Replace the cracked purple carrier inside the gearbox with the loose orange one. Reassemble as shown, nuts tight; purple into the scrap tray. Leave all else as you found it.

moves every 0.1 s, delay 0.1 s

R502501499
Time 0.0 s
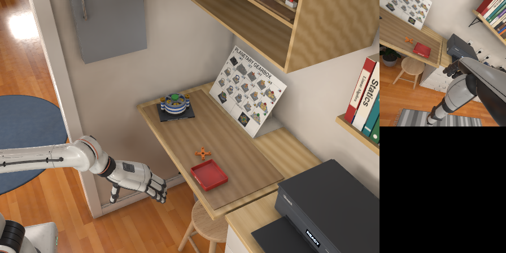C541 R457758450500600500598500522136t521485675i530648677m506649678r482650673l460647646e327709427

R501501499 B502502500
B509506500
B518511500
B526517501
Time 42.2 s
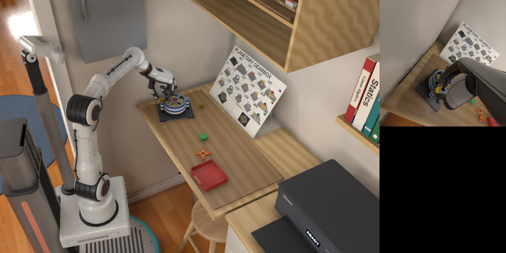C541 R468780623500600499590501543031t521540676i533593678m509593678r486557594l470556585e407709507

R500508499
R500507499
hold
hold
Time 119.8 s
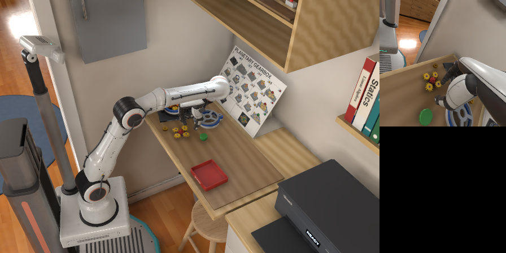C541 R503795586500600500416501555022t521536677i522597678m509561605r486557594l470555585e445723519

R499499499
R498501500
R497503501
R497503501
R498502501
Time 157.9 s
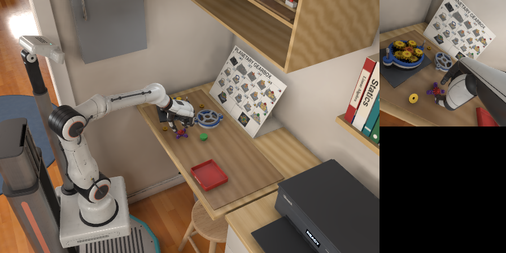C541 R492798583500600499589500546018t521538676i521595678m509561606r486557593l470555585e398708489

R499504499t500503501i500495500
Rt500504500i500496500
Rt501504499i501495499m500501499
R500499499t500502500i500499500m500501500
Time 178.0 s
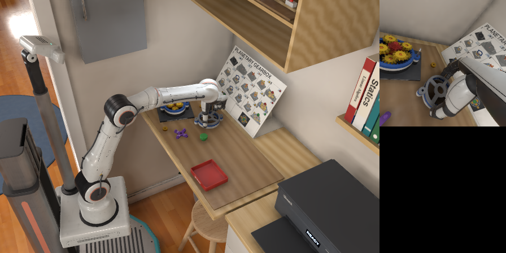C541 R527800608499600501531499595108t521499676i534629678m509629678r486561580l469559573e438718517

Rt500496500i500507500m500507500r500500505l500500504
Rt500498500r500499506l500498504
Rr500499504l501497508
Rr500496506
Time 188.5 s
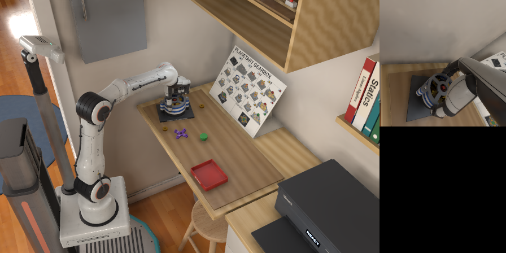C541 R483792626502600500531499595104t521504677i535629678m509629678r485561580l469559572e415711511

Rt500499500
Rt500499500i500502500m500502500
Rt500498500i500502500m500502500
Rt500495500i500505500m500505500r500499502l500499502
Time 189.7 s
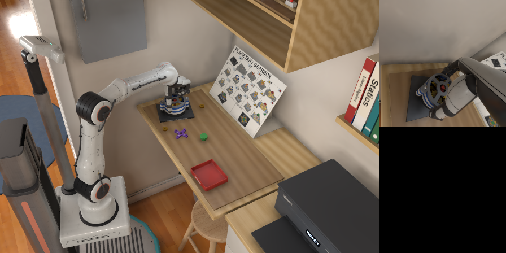C541 R483791626502600500531499595116t521497676i534635678m509635678r486557593l470554582e415711511

R496474498500500501500
R492474497l500501502
R489487497500500501500
R488501497500500501500
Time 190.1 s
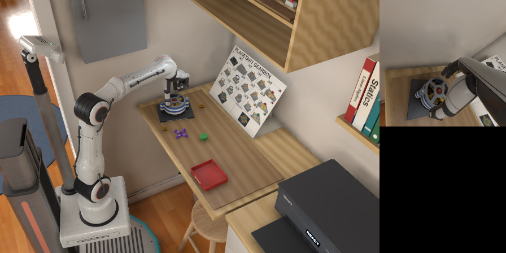C541 R481781625501600500531499595116t521497676i534635678m509635678r486557594l470555584e414710509

R492505498499500501500
hold
hold
hold
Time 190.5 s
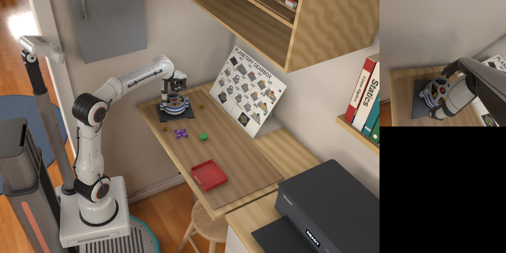C541 R478782625500600499531501595116t521497676i534635678m509635678r486557594l469555585e413710508

R498498490500501500500t500507500i500495500m500494500
R496497479500504500500t500513500i500489500m500489500
R494497466500506500500t500513500i500488500m500488500
R492499457500508500500t500513500i500488500m500488500
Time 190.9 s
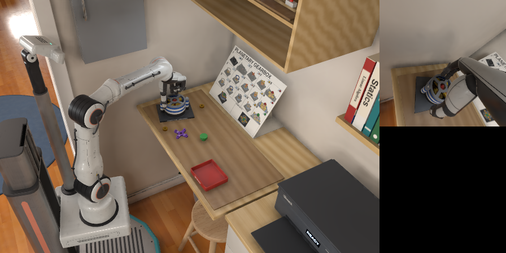C541 R477782619500600500535500594099t522506676i534627678m509627678r486557594l469555585e410709504

R492500451500509500500t500512500i500488500m500488500
R492501450499509500500t500511500i500488500m500488500
R492507453499508500500t500510500i500488500m500488500
R493516461499507500500t500509500i500488500m500488500
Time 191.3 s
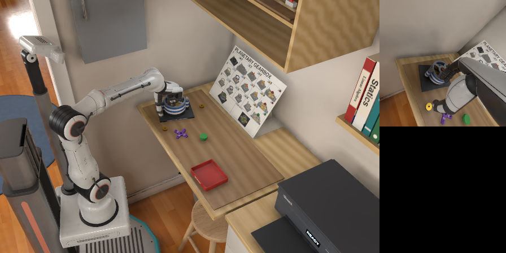C541 R473783598500600501547499588070t522521676i534612678m509612678r486557594l469555585e398708488

R496528477t500509500i500488500m500488500
R499536492t500509500i500488500m500488500
R500533499t500509500i500495500m500495500
R500522499t500509500i500494500m500495500
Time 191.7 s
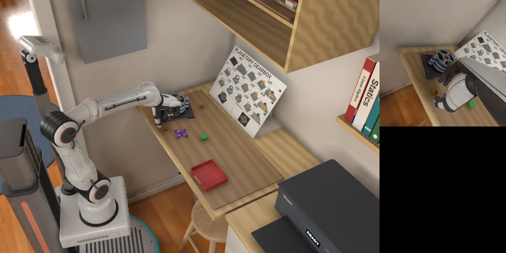C541 R472796590500600500551500586043t522532676i534597678m509597678r486557594l469555585e393710482

R500509499t500502499i500497499m500497499r500500499l501500499
Rt501515497i499489498m500489497r500500496l501501497
Rt500502500i500499500m500499500r501500500l501500500
Rt500508498i499497499m500497499r500500499l501500500
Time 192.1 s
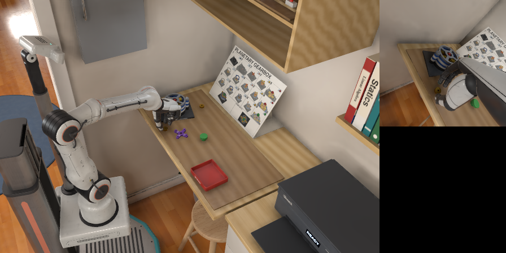C541 R472800590500600500551500586022t522545675i533588677m509589676r486557592l470556583e394709483

Rt499495502i500505501m500504502r500500502l500499502
R500500500l500500501
R500501500i501503501
R500503499m500501500
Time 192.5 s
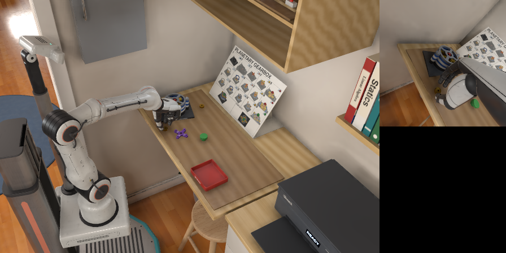C541 R472800590500600500551500586031t521540677i533593678m509592678r486557594l470555584e394709484

R500505499
R500505499
R500505499
R500505499
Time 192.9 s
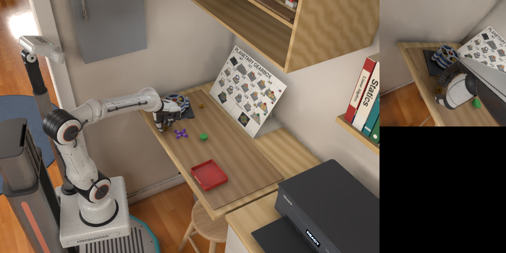C541 R472802590500600500551500586032t521540677i534593678m509593678r486557594l470555585e394709484

R500505499
R500505499
R500504499
R500502499
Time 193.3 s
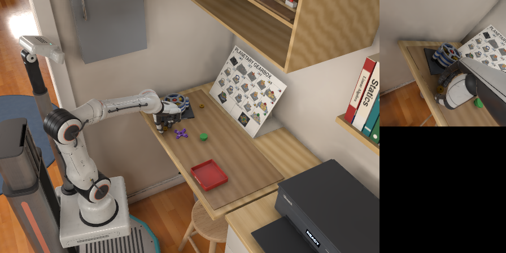C541 R472804590500600500551500586032t521539677i534593678m509593678r486557594l470555585e395709485

R500499499
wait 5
R500500500t500505500i500497500m500496500
Rt500506500i500495500m500495500
Rm500495500
Rt500506500i500495500m500495500
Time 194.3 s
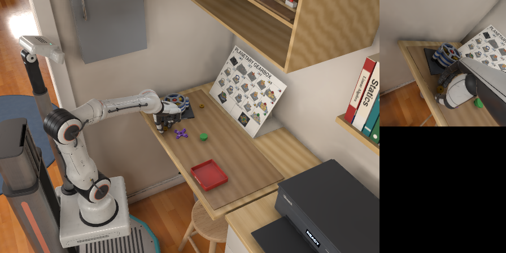C541 R472804590500600500551500586027t521542677i534590678m509590678r486557594l470555585e395709485

Rt500506499i500495500m500495500
R500500499t500507499i500495500m500495500
Rt500503499i500495500m500500499
Rt500505499i499499500m500498499
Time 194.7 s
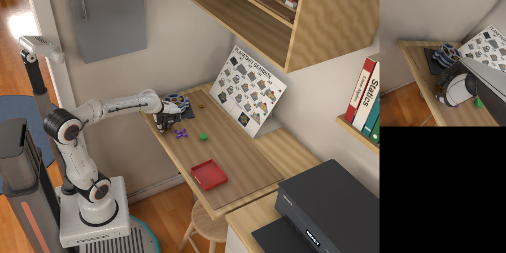C541 R472804590500600500551500586018t521545677i534585678m509585679r486557594l470555585e395709485

Rt501509498i499497499m500496498r500500497l500500498
Rt501514496i499496498m499493498r500500496l501500496
Rt501515496i499495498r500500496
Ri499494498m500492497r500500496l501501496
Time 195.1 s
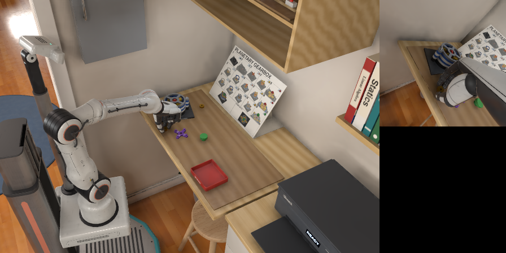C541 R472804590500600500551500586017t521547677i534584678m509585678r486557591l470556582e395709485

Rm500492497r500500496l501501496
Rr500500496
Rr500501496l500501497
Rr500501496l500501497
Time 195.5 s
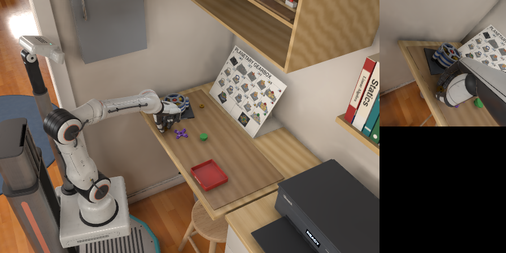C541 R472804590500600500551500586016t521547677i534584678m509585678r486557587l471556578e395709485

hold
Rr499501497l500501497
R501501500
Rr499502498l500501498
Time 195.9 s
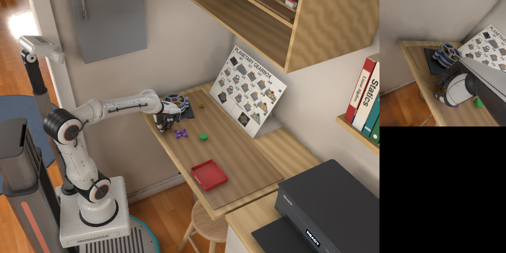C541 R472804590500600500551500586016t521547677i534584678m509585678r486558582l470558574e395709485

hold
hold
R500492501500499500500r500502498l500501499
R500483503500498500500
